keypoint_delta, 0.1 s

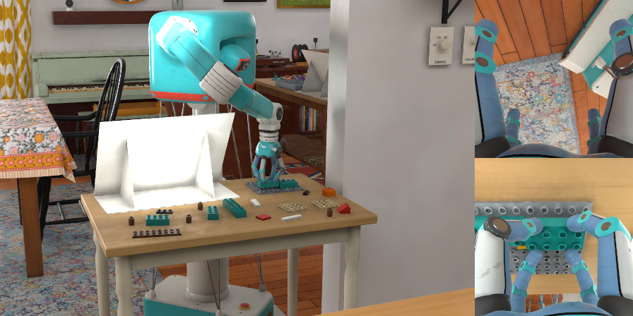R 99 555 2056, -1 100 -1, -90 0 44, 38, tips 0 -24 122, 27 0 122, 0 27 123, -28 0 122. L -97 862 2735, 5 100 -6, 80 -8 -59, 126, tips 0 73 123, 73 0 123, 0 -73 123, -73 0 123. Base. Camera 1339, 0 23 97, 100 0 0

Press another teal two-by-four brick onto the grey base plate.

R500501500487500507514500493t500521489i467500480m500466480r533500481 L500500500500500500500500500 B500500500
